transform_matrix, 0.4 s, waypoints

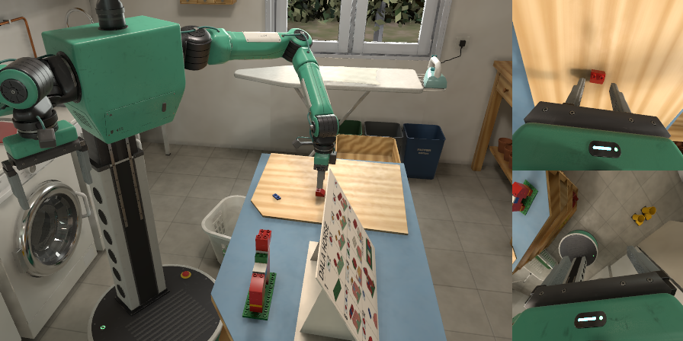R 445 -367 413, 0 0 -100, 0 -100 0, 110. L 455 465 65, -1 0 -100, -52 86 1, 48. Base. Camera 1193 -569 840, -62 60 -50, 71 71 -2
right matrix: 1.000 0.000 -0.002 0.445 0.000 -1.000 0.001 -0.367 -0.002 -0.001 -1.000 0.413; gripper: 0.110
left matrix: -0.857 -0.516 -0.010 0.455 -0.516 0.857 0.004 0.465 0.006 0.008 -1.000 0.065; gripper: 0.048
base: 0.000 0.000 0.000

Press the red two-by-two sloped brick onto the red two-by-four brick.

right matrix: 1.000 0.000 -0.002 0.445 0.000 -1.000 0.002 -0.368 -0.002 -0.002 -1.000 0.413
left matrix: -0.856 -0.517 -0.008 0.455 -0.517 0.856 0.007 0.467 0.003 0.010 -1.000 0.060
